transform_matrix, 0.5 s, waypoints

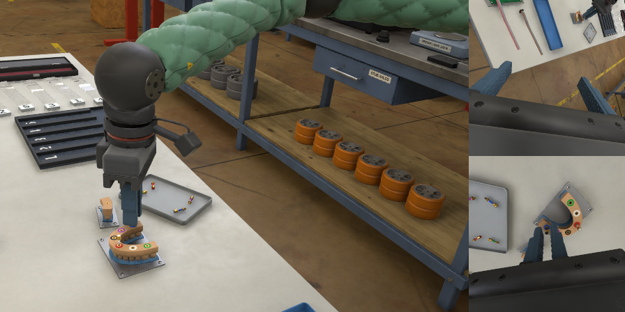R 922 -546 850, 0 0 -100, 72 69 0, 13. L 799 32 1055, 26 -69 -68, -65 -64 40, 110. Camera 1231 -39 1255, -63 -63 -45, -73 67 9
right matrix: -0.694 0.720 -0.004 0.922 0.720 0.694 0.003 -0.546 0.005 -0.001 -1.000 0.850; gripper: 0.013
left matrix: 0.712 -0.650 0.264 0.799 -0.333 -0.645 -0.688 0.032 0.618 0.402 -0.676 1.055; gripper: 0.110

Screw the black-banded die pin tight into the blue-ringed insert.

right matrix: -1.000 0.003 0.001 0.922 0.003 1.000 0.002 -0.546 -0.001 0.002 -1.000 0.850; gripper: 0.007
left matrix: 0.712 -0.650 0.266 0.799 -0.332 -0.645 -0.689 0.032 0.619 0.402 -0.675 1.055
